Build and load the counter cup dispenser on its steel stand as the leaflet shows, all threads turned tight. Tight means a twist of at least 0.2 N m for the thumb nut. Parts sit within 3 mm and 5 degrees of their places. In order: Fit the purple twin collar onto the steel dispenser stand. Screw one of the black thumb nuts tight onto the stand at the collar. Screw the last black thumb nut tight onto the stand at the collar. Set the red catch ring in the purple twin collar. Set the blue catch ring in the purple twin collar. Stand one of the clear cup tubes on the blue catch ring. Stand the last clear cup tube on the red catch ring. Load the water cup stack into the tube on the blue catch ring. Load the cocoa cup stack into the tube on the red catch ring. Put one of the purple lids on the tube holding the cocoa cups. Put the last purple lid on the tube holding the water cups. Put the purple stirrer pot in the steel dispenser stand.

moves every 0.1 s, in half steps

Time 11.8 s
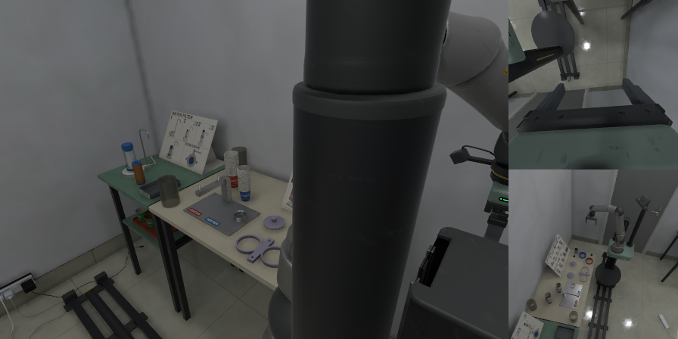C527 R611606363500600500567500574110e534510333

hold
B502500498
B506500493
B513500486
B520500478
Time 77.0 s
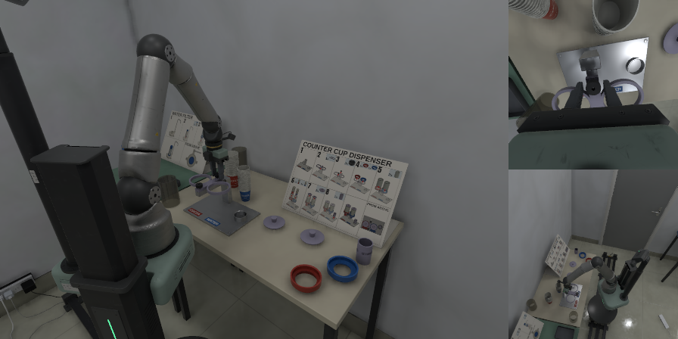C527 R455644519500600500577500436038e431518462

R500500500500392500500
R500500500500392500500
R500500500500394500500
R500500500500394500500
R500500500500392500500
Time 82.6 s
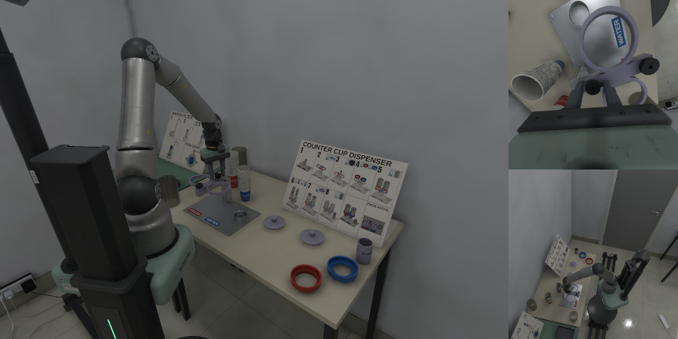C527 R454644519500600500415500447038e418520467

R500500500500414500500
R500500500500396500500
R499500498498392501500
R500500500498392501500
R500500500501392502500
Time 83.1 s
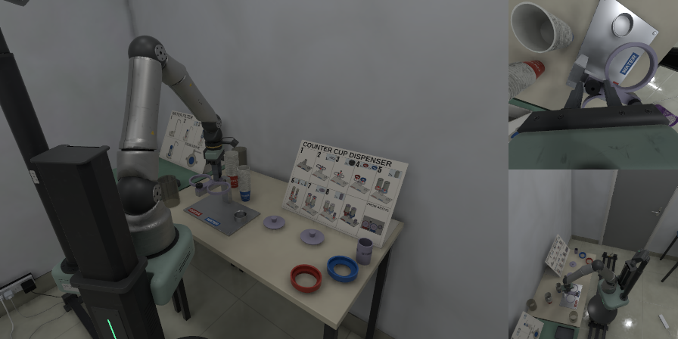C527 R454644519500600499494499400038e425519465

R500500500501392502500
R500500500500394500500
R500500500500394500500
R500500500500392500500e532498488
R500500500500392500500
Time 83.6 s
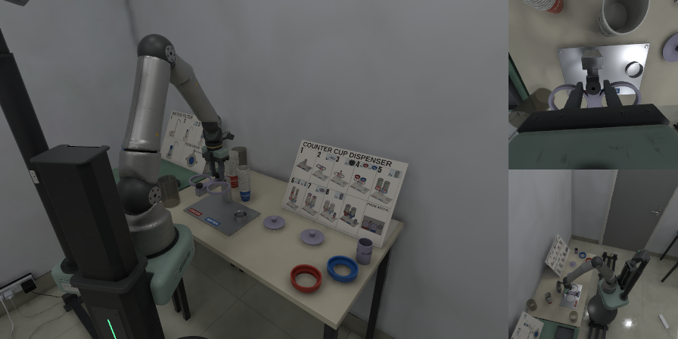C527 R454644519500600500583500445038e433518462

R500500500500392500500
R500500500500394500500
R500500500500394500500
R500500500500392500500
R500500500500392500500
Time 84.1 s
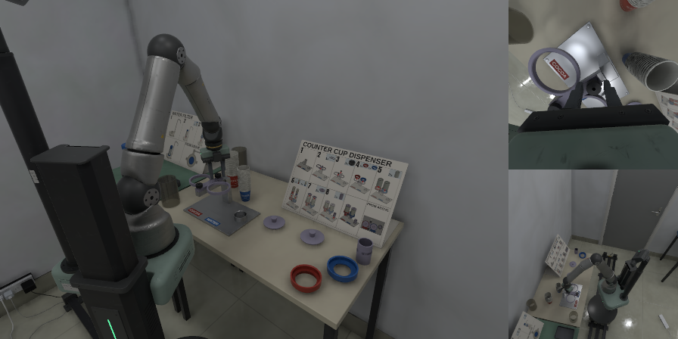C527 R454644519500600500590500544038e440519459

R502500499500392500500
R500500500500392500500
R500500500500392500500
R500500500500394500500
R500500500500394500500
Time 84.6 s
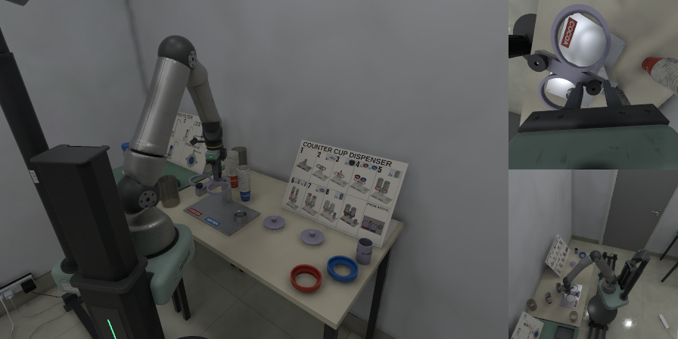C527 R455644519500600500507500600038e448520456

R500500500500392500500
R500500500500392500500
R500500500500400500500
R500502500500440500500
R500500500500482500500
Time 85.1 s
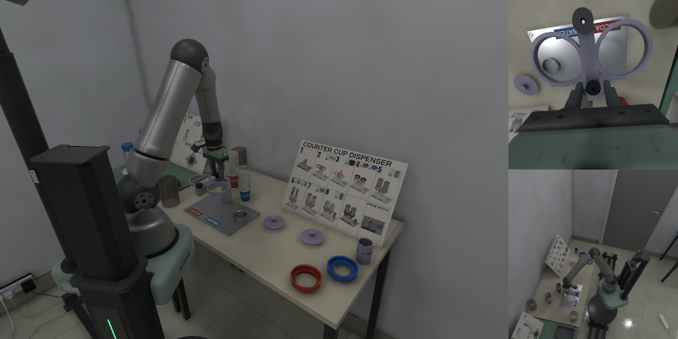C527 R455644519500600500427500568038e455522454

R500500500
hold
R500500500501500502462
hold
R500500500500500500500
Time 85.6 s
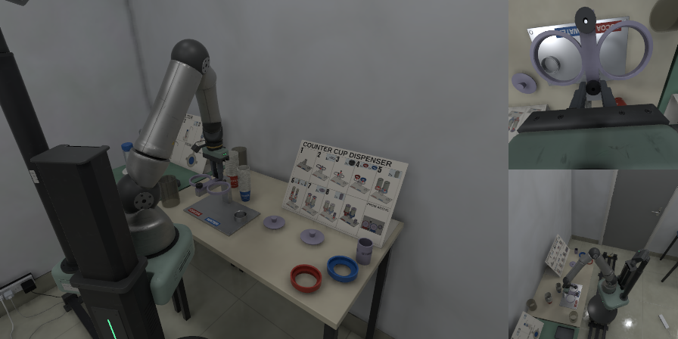C527 R455644519500600500426500567026e456522453

hold
R500500500500508500500
R500500500500546500500
R500500500500588500500
R500500500500604500500
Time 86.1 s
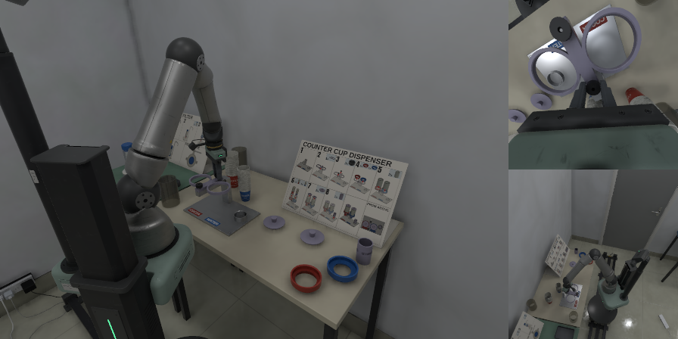C527 R455644519500600500463500593026e452521454

R500500500500608500500
R500500500500608500500
R500500500500608500500
R500500500500606500500
R500500500500606500500
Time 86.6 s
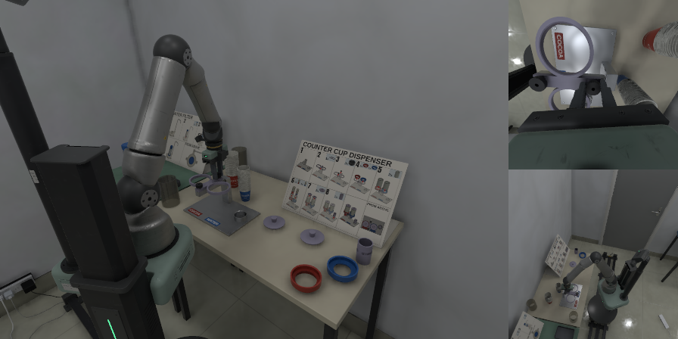C527 R455644519500600500562500579026e443519458

R499500498500608500500
R499500498500608500500
R499500498500608500500
R499500498500608500500
R499500498500608500500
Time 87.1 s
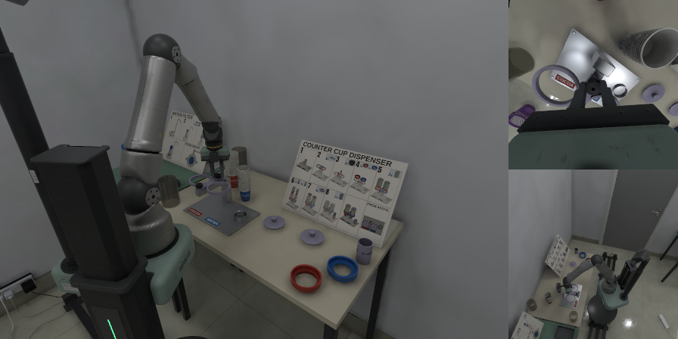C527 R455644519500600500599500485026e436518461

R499500498500606500500
R499500498500608500500
R499500498500608500500
R499500498500606500500
R497500499500606500500
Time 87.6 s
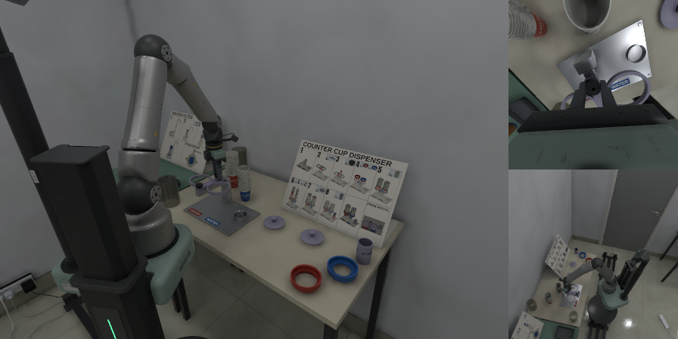C527 R455644519500600500537500407026e429519463

R497500499500608500500
R497500499500608500500e481502506
R497500499500608500500
R497500499500608500500
R497500499500606500500
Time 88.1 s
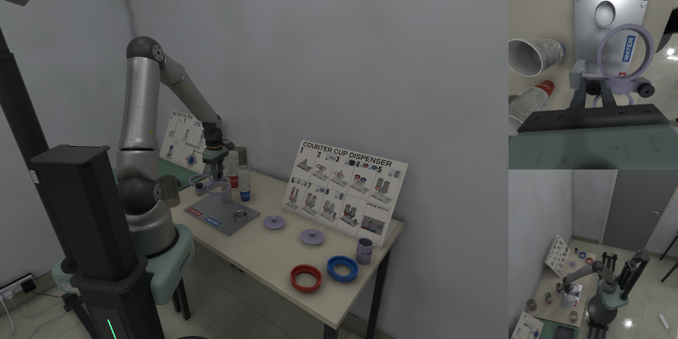C527 R455644519500600500438500421026e422519466

R498500501500598500500
R498500501500562500500
hold
hold
hold
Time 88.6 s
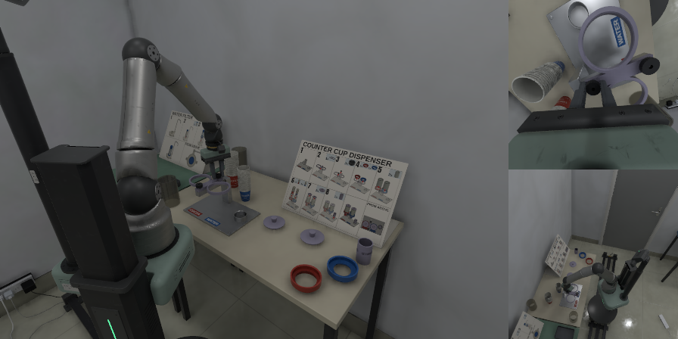C527 R455644519500600500413500450026e419520468

R498500501500498500512
hold
hold
hold
R502500499500476500500
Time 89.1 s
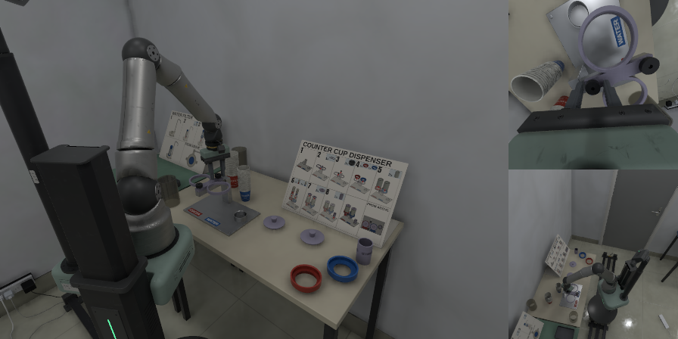C527 R454644519500600500415500447038e419520468

R500500500500430500500
R500500500500402500500
R500500500500394500500
R500500500500392500500
R500500500500392500500
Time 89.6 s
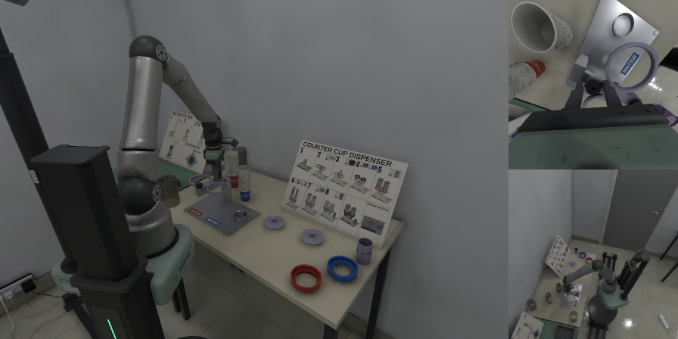C527 R454644519500600500494500400038e425519465

R500500500500392500500
R500500500500392500500
R500500500500394500500
R500500500498394501500
R500500500498392501500
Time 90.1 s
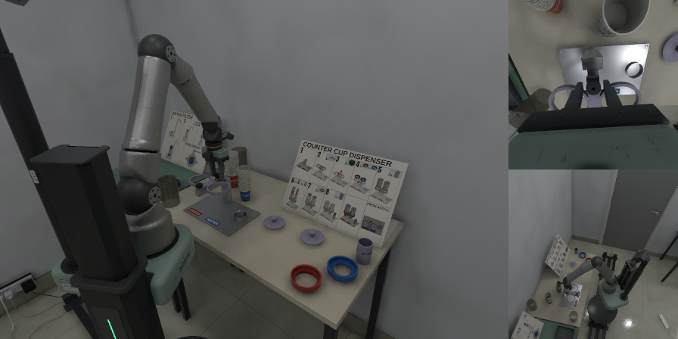C527 R454644519500600500577500436038e432519462

R500500500500392500500
R500500500500392500500
R500500500500392500500
R500500500500394500500
R500500500500394500500
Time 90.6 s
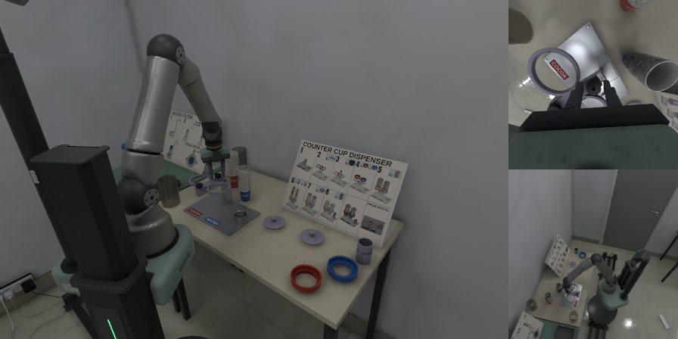C527 R454644519501600500590499544038e439519459

R500500500500392500500
R502500499500392500500
R499500498500392500500
R500502500500394500500
R500500500500394500500
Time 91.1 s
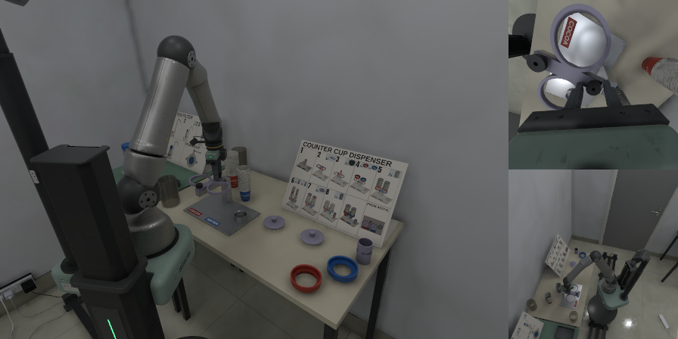C527 R455644519500600500507500600038e446520457

R500500500500394500500e540510487
R500500500500392500500
R500500500500392500500
R500500500500418500500
R500500500500462500500
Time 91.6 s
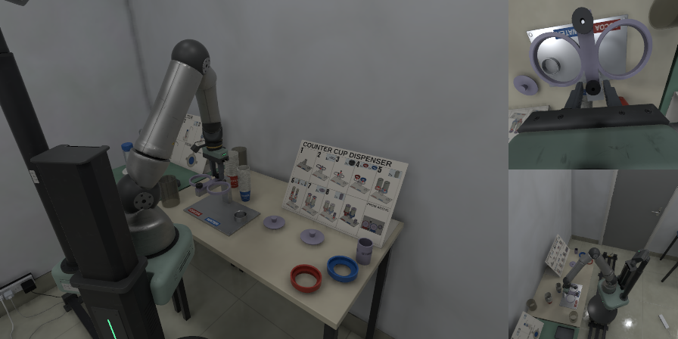C527 R455644519500600500426500568038e456523453

hold
hold
R500500500500502500462
hold
hold
hold
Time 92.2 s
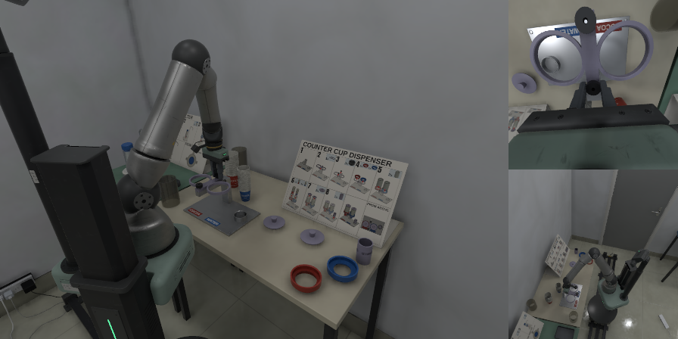C527 R455644519500600500426500567025e456523453

R500500500500508500500
R500500500500546500500
R500500500500588500500
R500500500500604500500
R500500500500608500500
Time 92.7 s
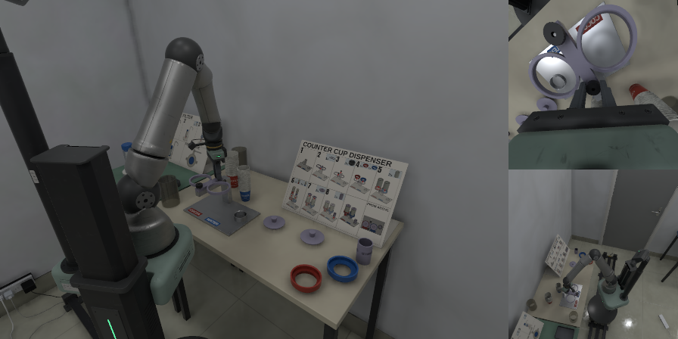C527 R454644519500600500473500596025e451521455

R500500500500608500500
R500500500500606500500
R500500500500606500500
R500500500500608500500
R499500498500608500500
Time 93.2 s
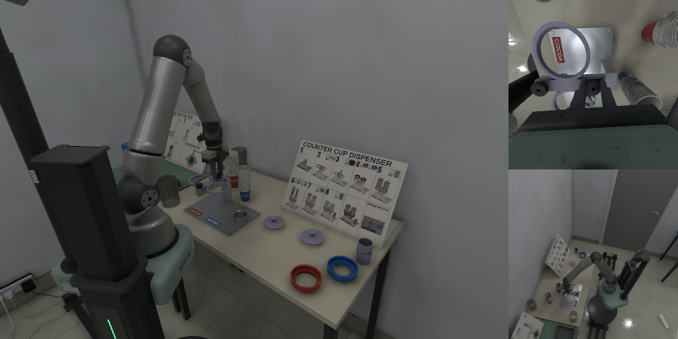C527 R455644519500600500570500571025e442519458

R499500498500606500500
R499500498500608500500
R499500498500608500500
R499500498500608500500
R499500498500608500500
